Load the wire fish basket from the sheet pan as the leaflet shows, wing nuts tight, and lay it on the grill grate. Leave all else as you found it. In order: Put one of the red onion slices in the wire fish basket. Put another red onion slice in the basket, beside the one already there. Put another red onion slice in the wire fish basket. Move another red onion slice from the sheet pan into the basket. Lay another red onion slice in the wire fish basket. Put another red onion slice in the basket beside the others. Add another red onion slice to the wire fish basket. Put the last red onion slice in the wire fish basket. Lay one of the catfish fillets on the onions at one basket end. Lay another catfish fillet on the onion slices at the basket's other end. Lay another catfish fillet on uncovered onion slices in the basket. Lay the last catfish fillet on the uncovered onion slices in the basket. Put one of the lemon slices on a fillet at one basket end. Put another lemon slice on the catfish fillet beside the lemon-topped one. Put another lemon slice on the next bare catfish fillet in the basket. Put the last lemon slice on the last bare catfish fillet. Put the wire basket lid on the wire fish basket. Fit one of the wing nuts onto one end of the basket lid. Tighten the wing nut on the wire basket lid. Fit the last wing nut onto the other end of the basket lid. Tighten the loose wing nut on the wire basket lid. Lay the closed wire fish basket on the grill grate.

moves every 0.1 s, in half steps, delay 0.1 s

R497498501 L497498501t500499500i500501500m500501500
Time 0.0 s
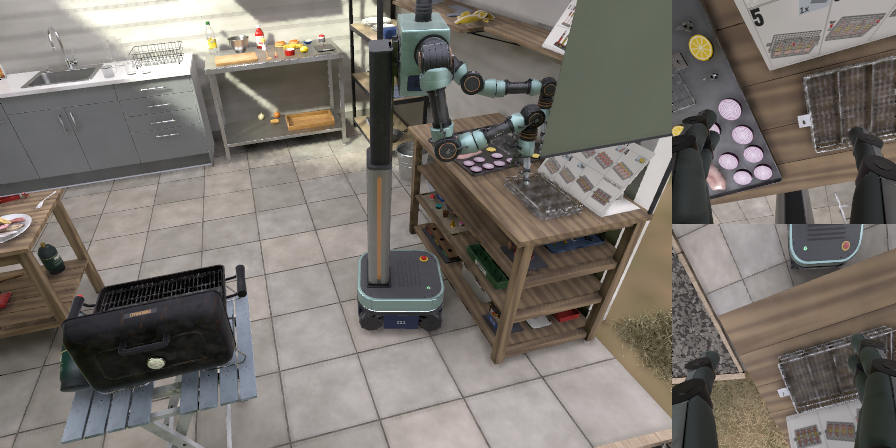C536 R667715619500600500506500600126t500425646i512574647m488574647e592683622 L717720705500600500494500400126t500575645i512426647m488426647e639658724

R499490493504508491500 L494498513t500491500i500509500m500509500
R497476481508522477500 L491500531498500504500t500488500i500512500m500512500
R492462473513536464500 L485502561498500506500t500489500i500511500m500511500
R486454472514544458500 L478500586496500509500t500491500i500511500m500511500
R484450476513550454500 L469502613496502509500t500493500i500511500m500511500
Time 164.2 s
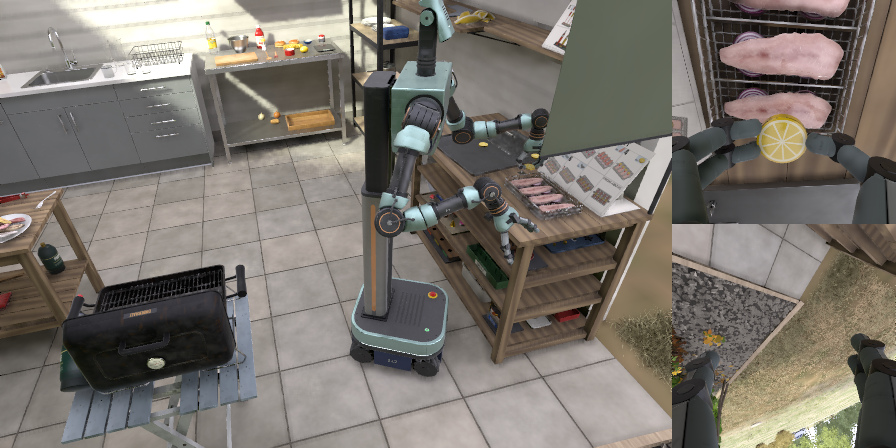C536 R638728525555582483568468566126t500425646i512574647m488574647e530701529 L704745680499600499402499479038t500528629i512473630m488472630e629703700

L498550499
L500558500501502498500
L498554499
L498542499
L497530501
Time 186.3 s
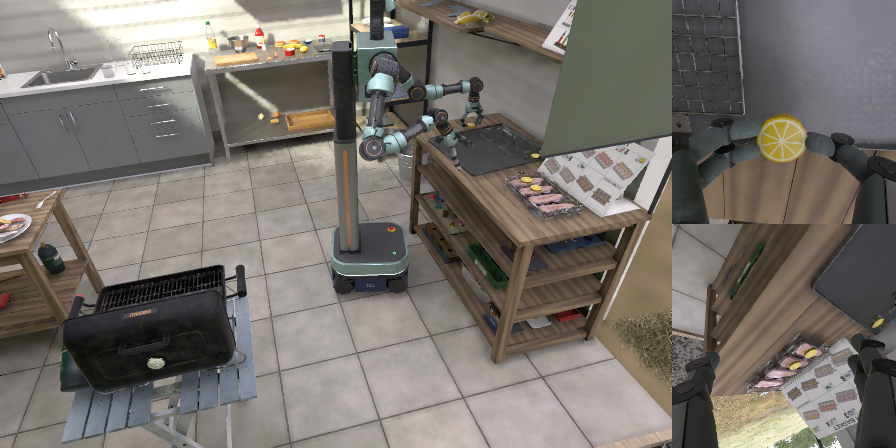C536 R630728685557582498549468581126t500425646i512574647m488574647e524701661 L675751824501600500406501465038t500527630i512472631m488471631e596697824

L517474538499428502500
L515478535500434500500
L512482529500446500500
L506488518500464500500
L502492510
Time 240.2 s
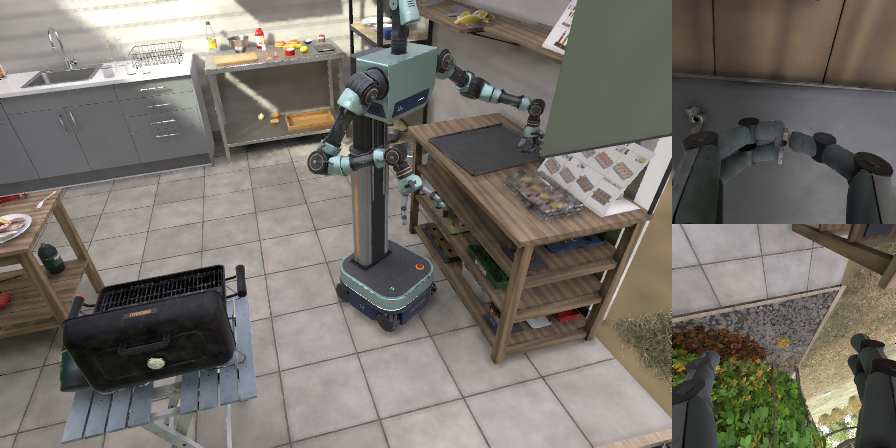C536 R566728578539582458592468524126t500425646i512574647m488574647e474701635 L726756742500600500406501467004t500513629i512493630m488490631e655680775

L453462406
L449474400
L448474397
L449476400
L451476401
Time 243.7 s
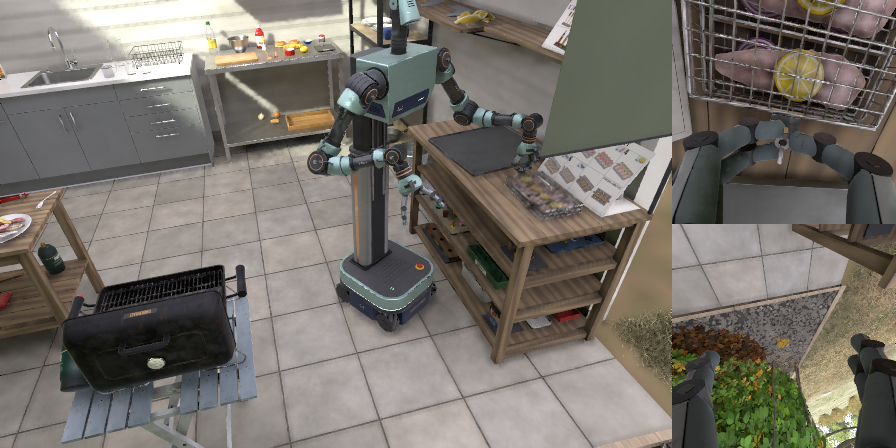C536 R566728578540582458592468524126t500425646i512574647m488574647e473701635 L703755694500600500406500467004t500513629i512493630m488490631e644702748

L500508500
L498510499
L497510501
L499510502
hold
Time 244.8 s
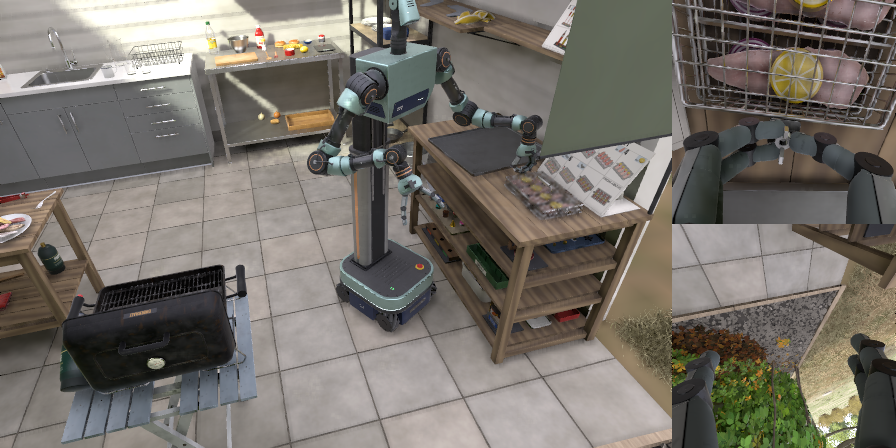C536 R566728578540582458592468524126t500425646i512574647m488574647e474701635 L703756694501600500404501473004t500513629i512493630m488490630e643702747

L499502502499602502500t500493497i500503499m500509495
L497500501500614500500
L497500501500614500500i500502499m500508495
L499502502500618500500t500494496
L499502502500618500500t500494497
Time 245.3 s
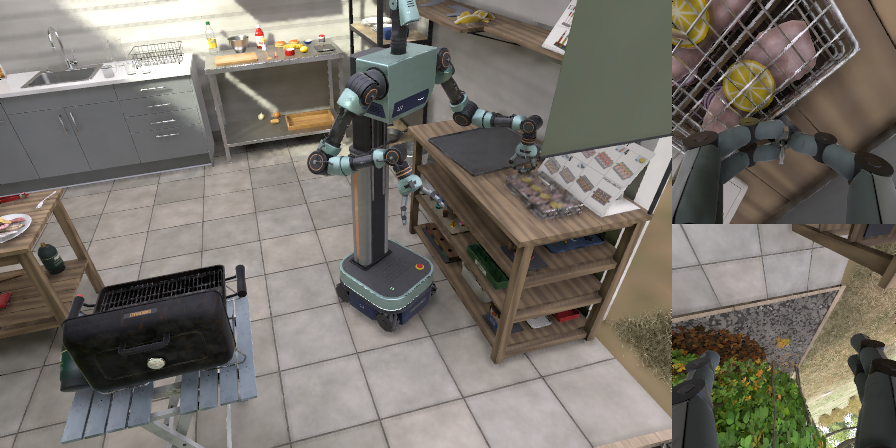C536 R566728578540582458592468524126t500425646i512574647m488574647e474701635 L703757694500600500416500554004t500513629i512493630m488490630e643702747

L499500502500618500500
L499500502500614500500i500502500
L501500503500616500500
L501500503500616500500
L502500501500616500500
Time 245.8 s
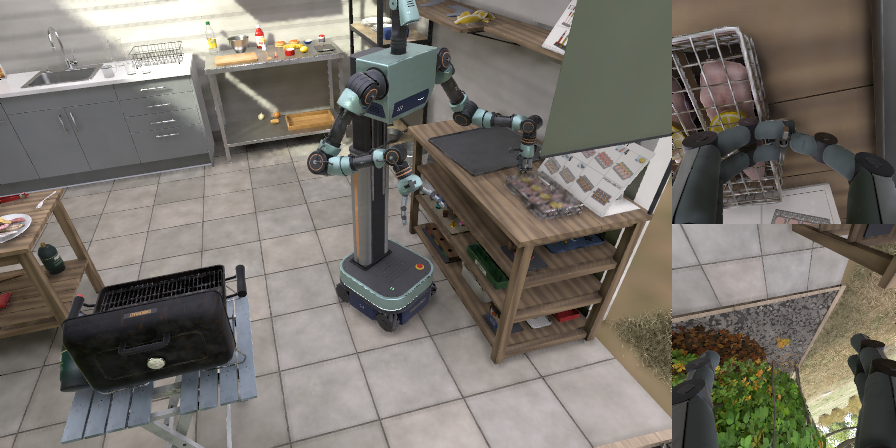C536 R566728578540582458592468524126t500425646i512574647m488574647e474701635 L703757694500600500511500599005t500513629i512493630m488491630e644702747

L502500501500616500500
L502500501500616500500
L503500499500614500500
L501500498500616500500
L501500498500616500500
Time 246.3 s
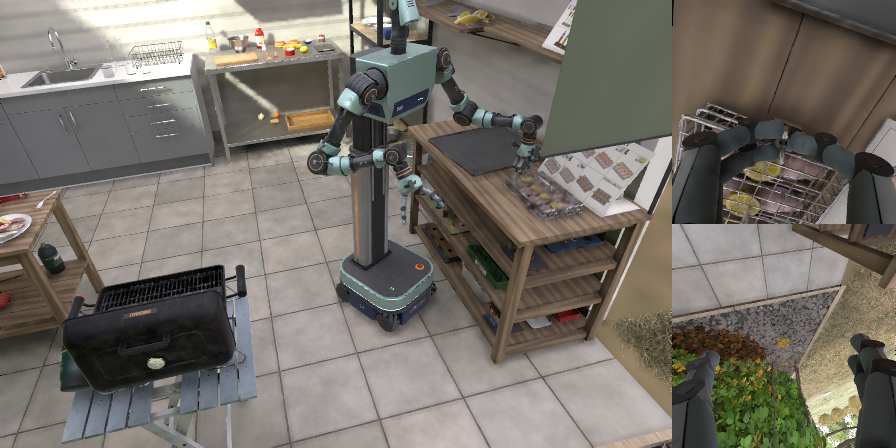C536 R566728578540582458592468524126t500425646i512574647m488574647e474701635 L703757694500600500585500552005t500513629i512492630m488490630e644702747

L501500498500612500500
L501500498498606499500m500507496
L501500498498586499500
L501500498501564498500i500503499
L499500497501536498500
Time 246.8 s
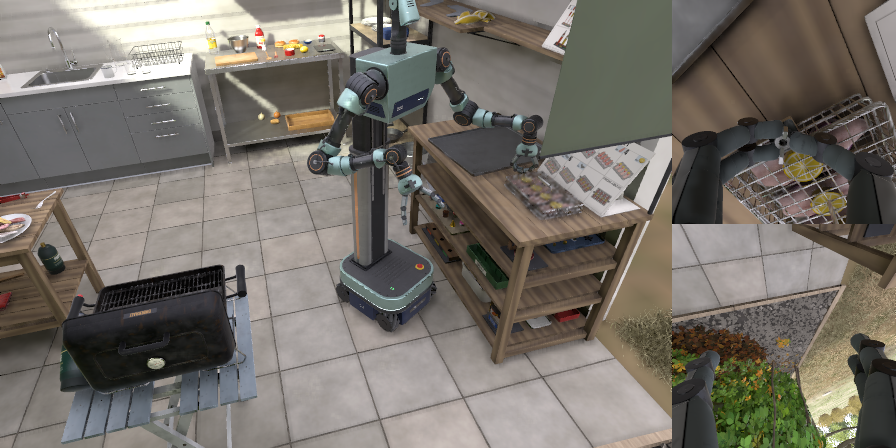C536 R566728578540582458592468524126t500425646i512574647m488574647e474701635 L703757694500600500591500458005t500513629i512492630m488490630e644702747

hold
hold
hold
L500500500500496500500t500497499i500502500m500504498
L500500500500492500500t500499500i500501500m500501500
L500500500500486500500t500502500i500498500m500499500
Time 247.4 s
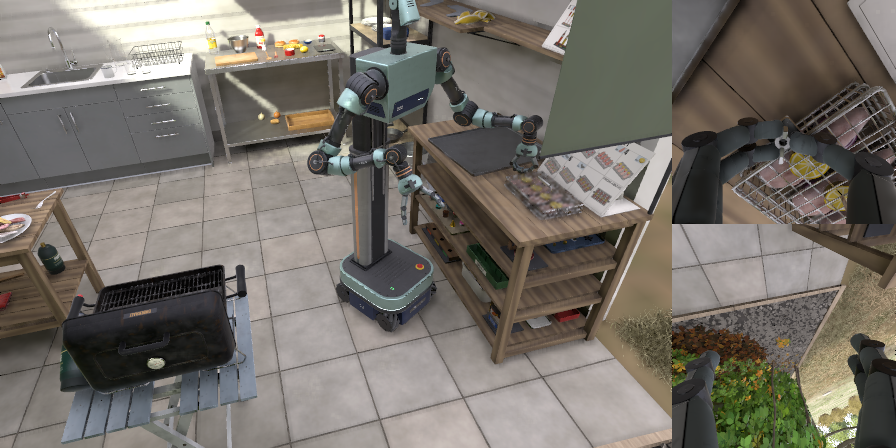C536 R566728578540582458592468524126t500425646i512574647m488574647e474701635 L703757694500600500586500449005t500513629i512492630m488490630e644702747

L498500499500478500500t500503500i500497500m500497500
L498500499500470500500t500504500i500496500m500496500
L498500499500462500500t500508500i500489500m500492500
L500498500500450500500t500513500i500484500m500487500
L499498502500436500500t500510500i500485500m500486500
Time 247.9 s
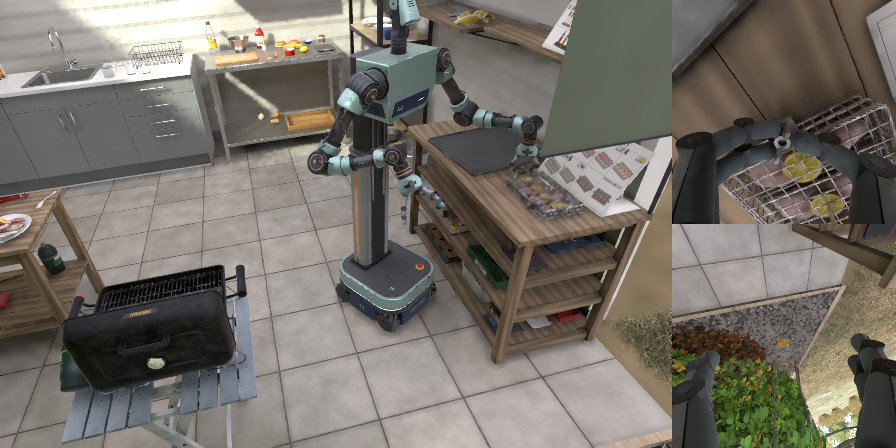C536 R566728578539582458592468524126t500425646i512574647m488574647e474701635 L703757694500600500593500464012t500517629i512489630m488486631e644702747

L499498502500414500500t500507500i500491500m500491500
L498498504500398500500t500502500m500496500
L499498502500388500500
L497498501500388500500m500501500
L498498499500388500500
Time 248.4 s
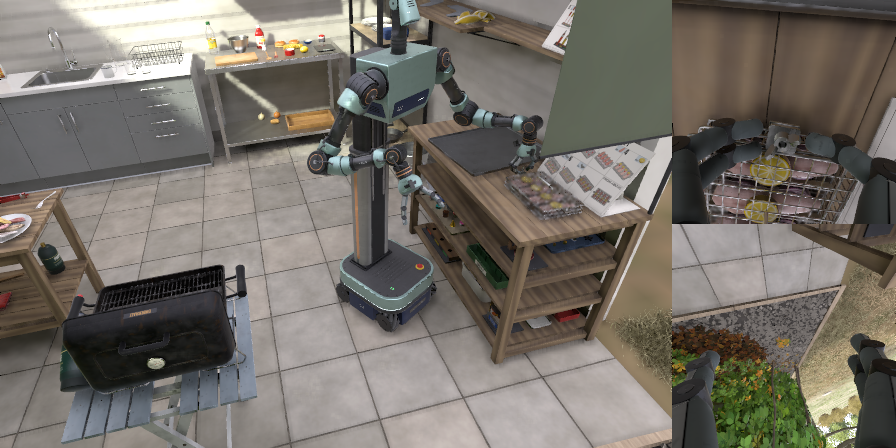C536 R566728578540582458592468524126t500425646i512574647m488574647e473701635 L703757694500600500591500542037t500528629i512474630m488473631e644702747

L497498501500386500500
L497498503500388500500
L497498503500388500500
L497498503500388500500
L497498501500386500500
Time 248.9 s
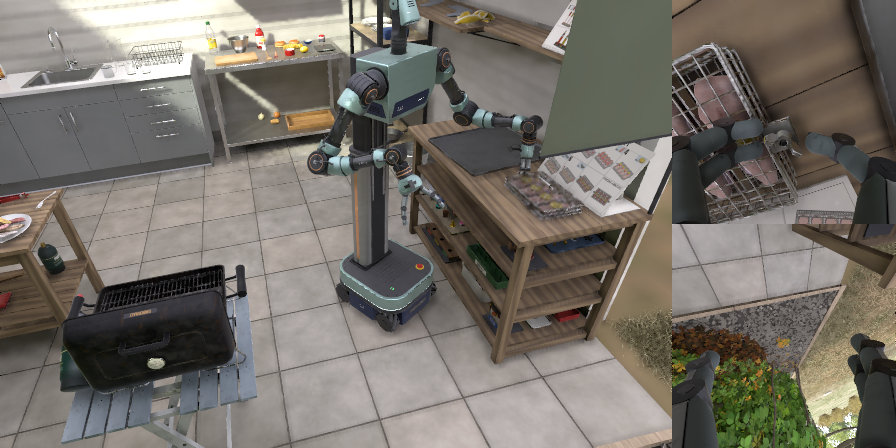C536 R566728578540582458592468524126t500425646i512574647m488574647e473701635 L703757694500600500524500597037t500528629i512474630m488474631e644702747

L497498501500386500500
L498498499500388500500
L498498499500388500500
L498498499500388500500
L497498501500388500500
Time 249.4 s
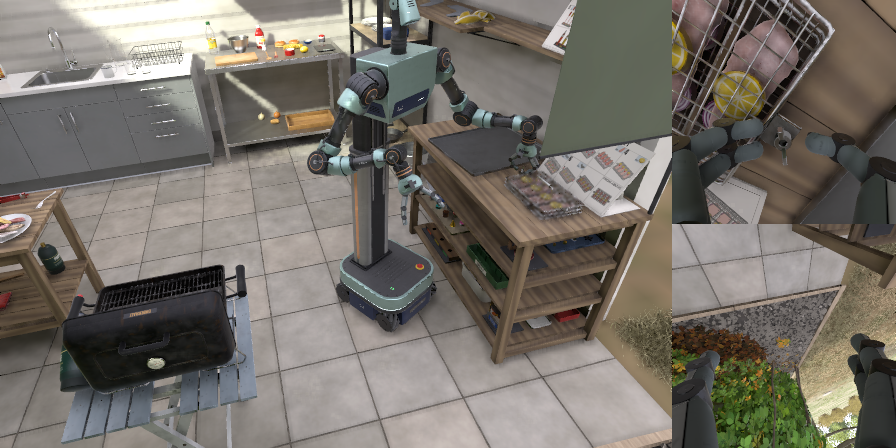C536 R566728578539582458592468524126t500425646i512574647m488574647e473701635 L703757694500600500424500565037t500528629i512474630m488474631e644702747

L497498501500388500500
L499498502500386500500
L500498500500384500500
L500498500500388500500
L498498499500388500500
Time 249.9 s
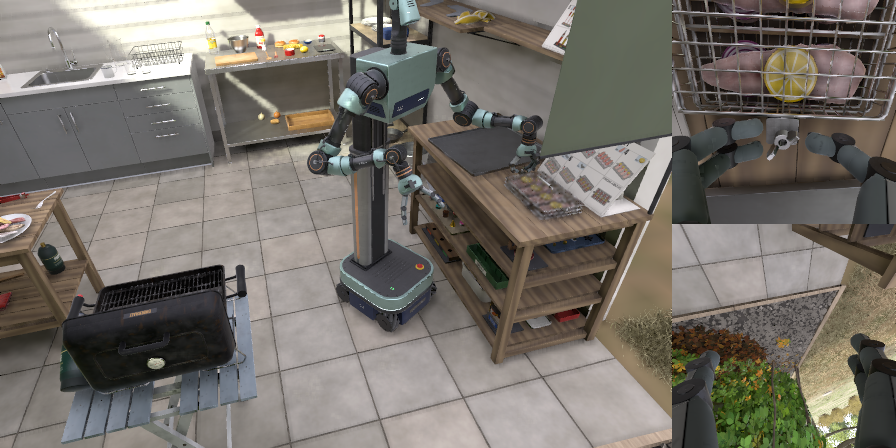C536 R566728578540582458592468524126t500425646i512574647m488574647e473701635 L703757694500600500404500471037t500528629i512474630m488474631e644702747

L498498499500386500500
L500498500500386500500
L499498502500388500500
L499498502500388500500
L499498502500386500500
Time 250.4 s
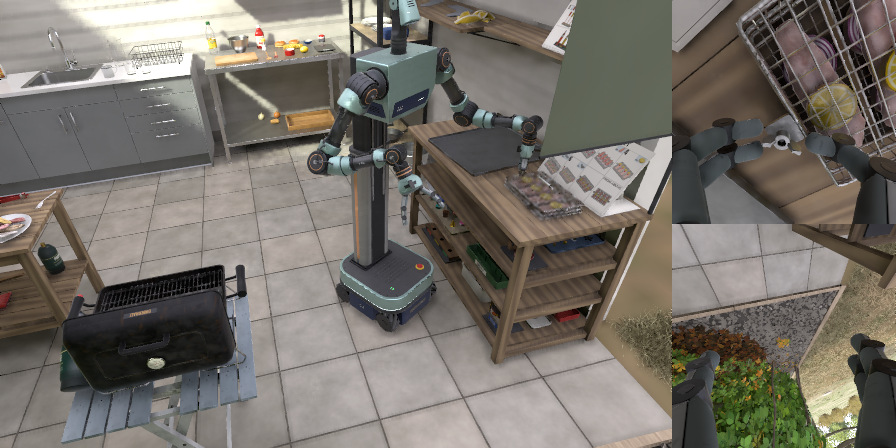C536 R566728578540582458592468524126t500425646i512574647m488574647e473701635 L703757693500600500470500404037t500528629i512474630m488474631e644702747

L500498500500394500500
L500498500500414500500
L499498502500436500500
L499498502500466500500
hold
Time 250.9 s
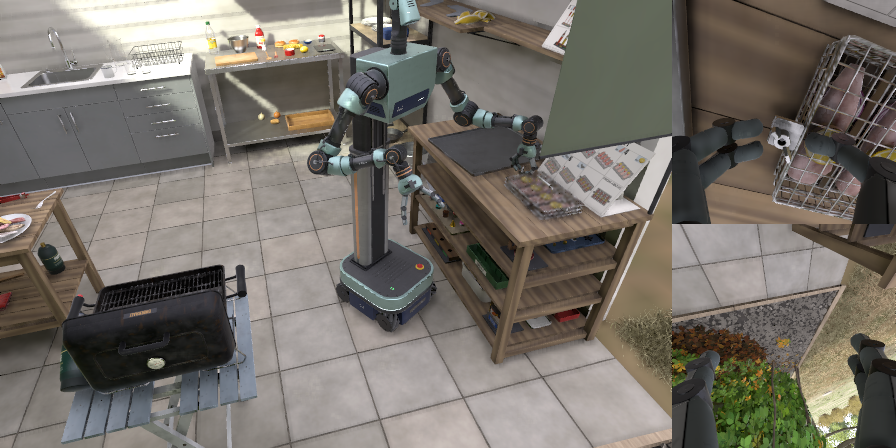C536 R566728578540582458592468524126t500425646i512574647m488574647e473701635 L703757693500600500550500414037t500528629i512474630m488474631e644702747

hold
Lt500496500i500504500m500504500
Lt500495500i500505500m500505500
Lm500505500
Lt500497500i500505500m500505500
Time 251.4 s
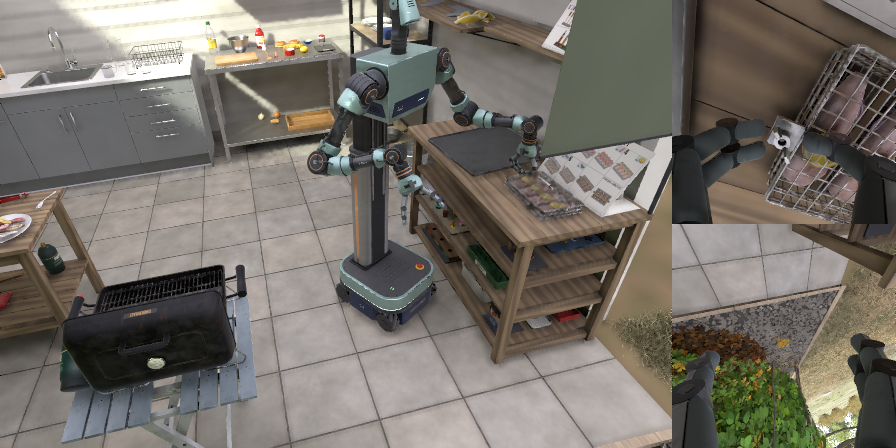C536 R566728578540582458592468524126t500425646i512574647m488574647e473701635 L703757693500600500555500417030t500524629i512477630m488477631e644702747

Lt500498500i500505500m500505500
Lt500498500i500505500m500505500
L500498500500502500500t500497500i500505500m500505500
Lt500496500i500505500m500505500
Lt500496500i500505500m500505500
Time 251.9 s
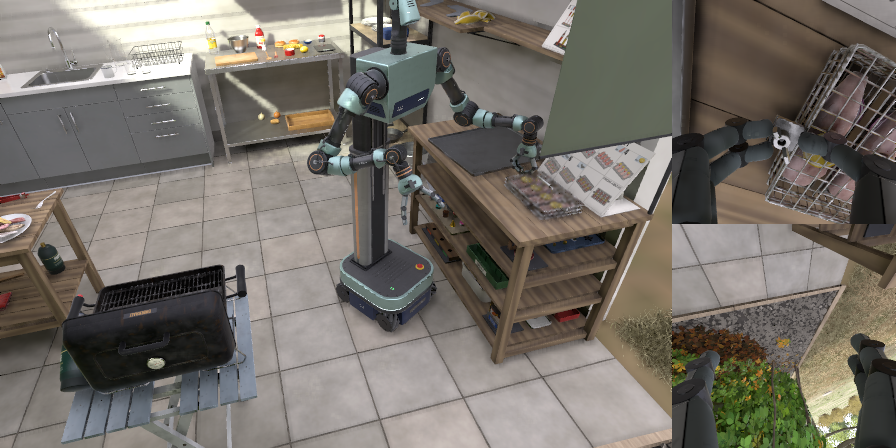C536 R566728578540582458592468524126t500425646i512574647m488574647e473701635 L703757693500600500554500416020t500521630i512483630m488484631e644702746

L499498502501502498500t500496500i500499500m500505500
L499498502501514498500t500496500i500499500m500505500
L498498499500530500500t500496500m500505500
L498498499500552500500t500496500m500505500
L497498501500574500500t500496500m500499500
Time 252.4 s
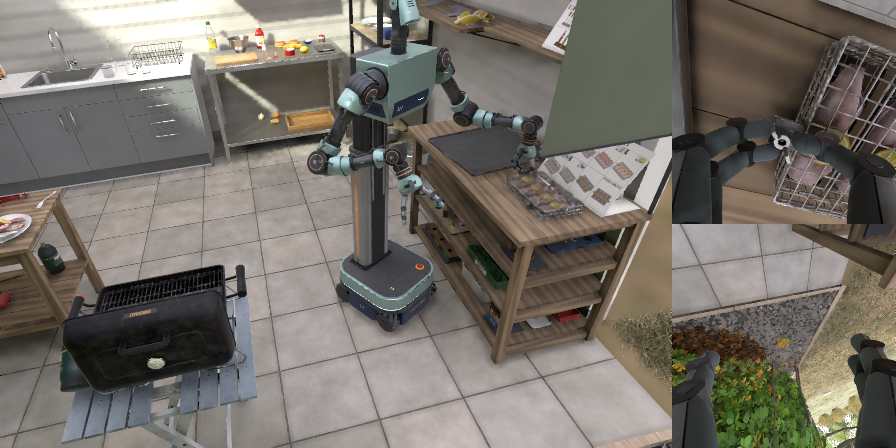C536 R566728578540582458592468524126t500425646i512574647m488574647e473701635 L703757693500600500542500409011t500515630i512483631m488490631e644702746

L499498502498596499500t500496500m500499500
L499498502500606500500t500500499i500503499m500502499
L499500502500614500500t500498498i500505498m500505498
L497500501500614500500t500497496i500506497m500506497
L497498501500616500500t500496497
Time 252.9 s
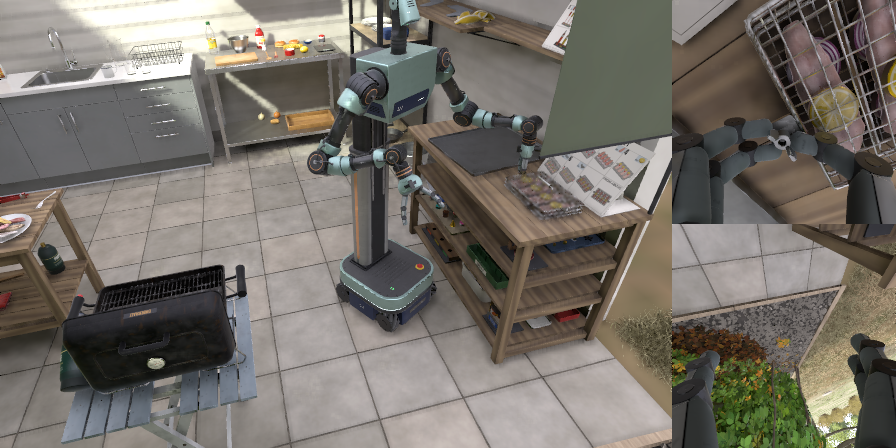C536 R566728578540582458592468524126t500425646i512574647m488574647e473701635 L703757694500600500458500409010t500514630i512482631m488492631e644702746

L497498501500616500500t500495497i500506497m500504498
L498498499500616500500t500496498i500505498m500502499
L497496501498616499500
L497496501498614499500m500503499
L499498502500616500500t500495497i500506497
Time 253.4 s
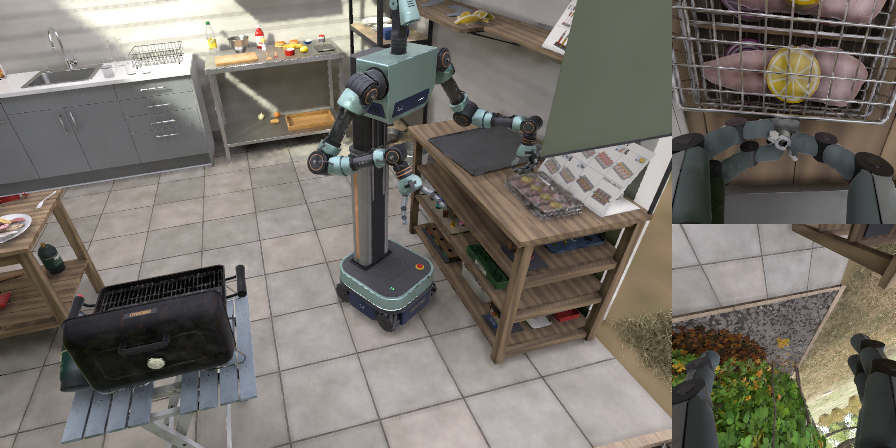C536 R566728578540582458592468524126t500425646i512574647m488574647e474701635 L703757694500600500403500477009t500514629i512483631m488492630e643702747

L499498502500616500500t500496498i500505498
L499498502500614500500m500502499
L499496502501614498500
L499496502501616498500
L499498502500614500500
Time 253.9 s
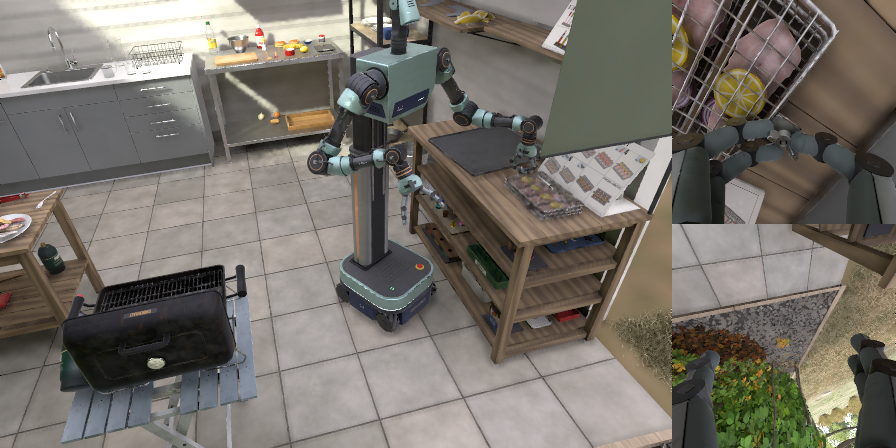C536 R566728578539582458592468524126t500425646i512574647m488574647e473701635 L703757694500600500437500578009t500514629i512483631m488493630e644702747

L499498502500614500500
L500498500500614500500
L500498500500614500500
L500498500500614500500
L500498500500616500500
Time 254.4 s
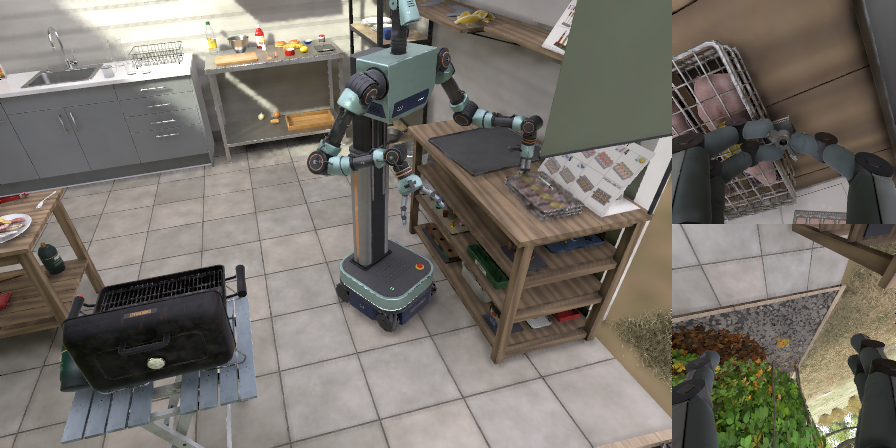C536 R566728578540582458592468524126t500425646i512574647m488574647e473701635 L703757694500600500532500595009t500514629i512483631m488493630e644702747

L500498500500614500500
L500496500500614500500
L500496500500616500500
L500498500498614499500
L500498500498614499500
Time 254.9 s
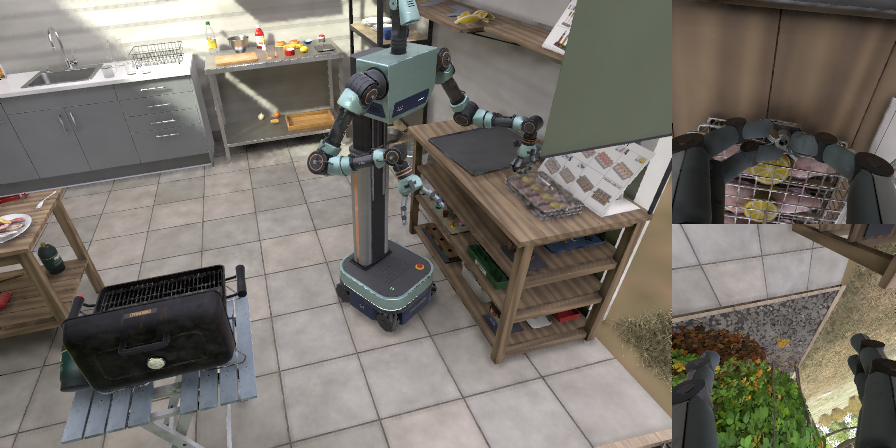C536 R566728578539582458592468524126t500425646i512574647m488574647e473701635 L703757694500600500597500524009t500514629i512482631m488492630e644702747

L500498500501606498500t500495497m500503499
L500498500501588498500t500496497
L500496500500566500500t500495497i500506497
L500496500500536500500t500496498m500502499
Lm500503499
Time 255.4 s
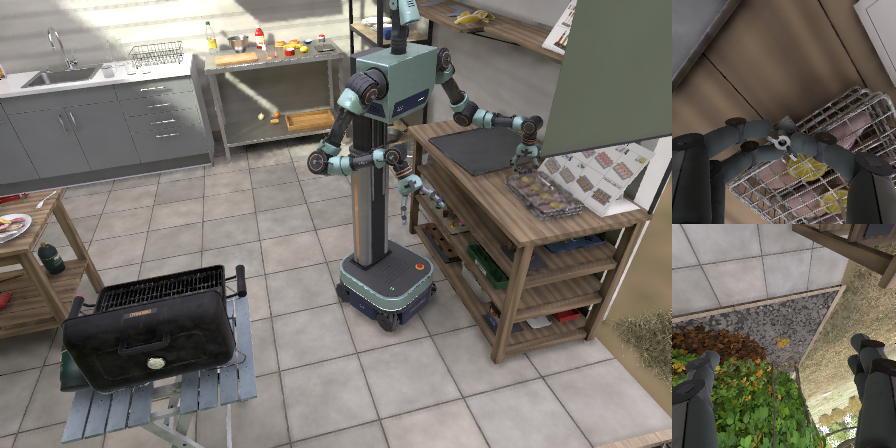C536 R566728578539582458592468524126t500425646i512574647m488574647e473701635 L703757694500600500587500450009t500513629i512482631m488492631e644702747

Lm500502499
Lm500503499
Li500505498
L498496499500496500500t500499499i500502499m500501499
L498496499500492500500t500501500i500499500m500499500
L500496500500486500500t500502500i500498500m500498500
L500498500500480500500t500504500i500497500m500497500
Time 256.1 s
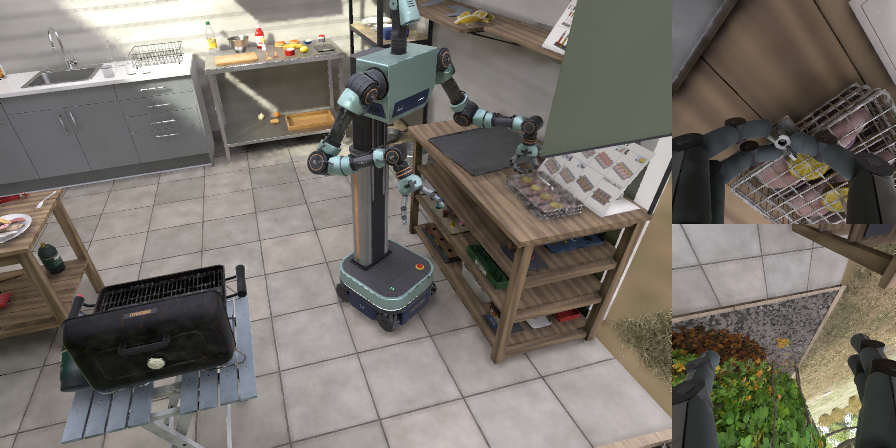C536 R566728578539582458592468524126t500425646i512574647m488574647e473701635 L703757694500600500587500451010t500514629i512481632m488492631e644702746

L500498500500472500500t500505500i500496499m500496499
L497498501500464500500t500512501i500488499m500485499
L497498501500450500500t500511502m500483500
L498498504500436500500i500494499m500487500
L499498502500418500500t500504500i500502499
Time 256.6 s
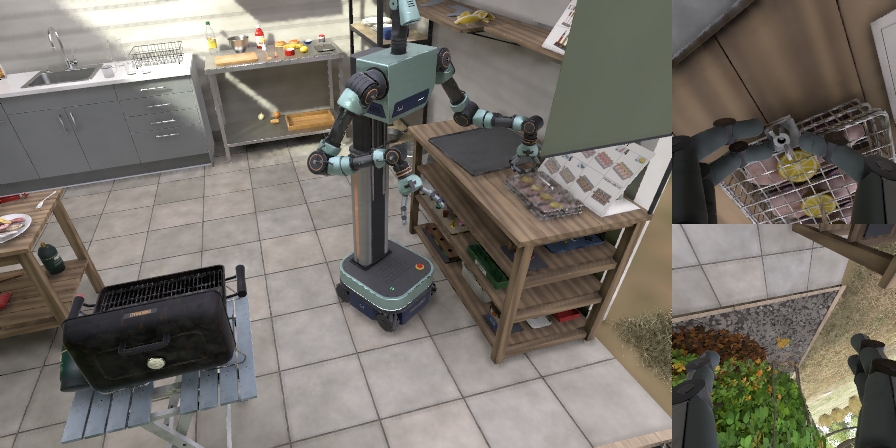C536 R566728578539582458592468524126t500425646i512574647m488574647e473701635 L703757693500600500597500477031t500524630i512472631m488480630e644702746

L498498504500402500500i500504500
L497500501499396502500
L497498503499394502500t500500499
L497498501500394500500
L499498502500394500500
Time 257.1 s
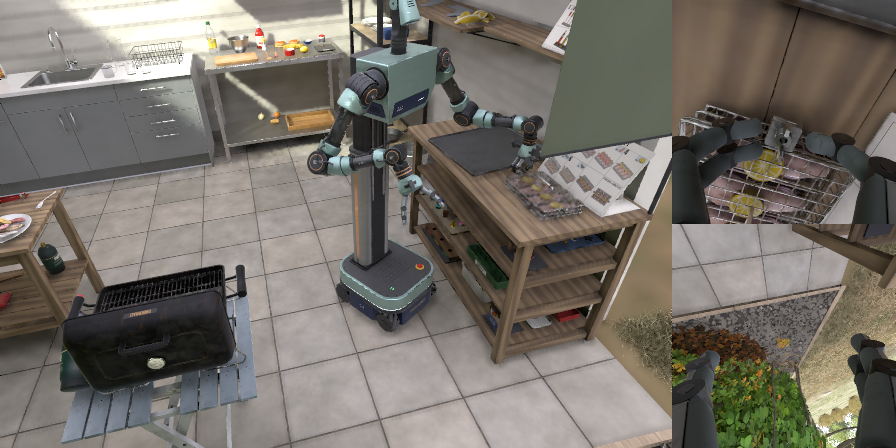C536 R566728578540582458592468524126t500425646i512574647m488574647e473701635 L703757693500600499582500557037t500528630i512473631m488474630e644702747

L497500501500392500500
L497498501500394500500
L497498501500392500500
L497498501500392500500
L497498501500394500500
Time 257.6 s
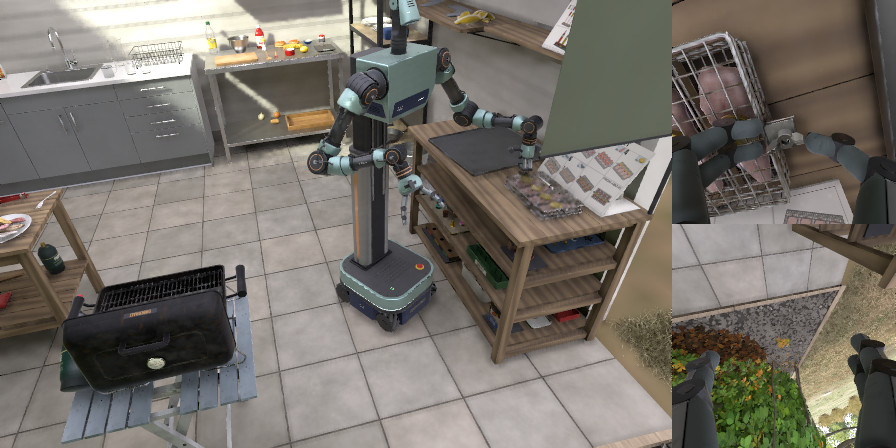C536 R566728578540582458592468524126t500425646i512574647m488574647e473701635 L703757693500600500512500599037t500528629i512474631m488474630e644702747

L497498501500394500500
L497498501500394500500
L497498501500394500500
L497498501500394500500
L499498502500402500500
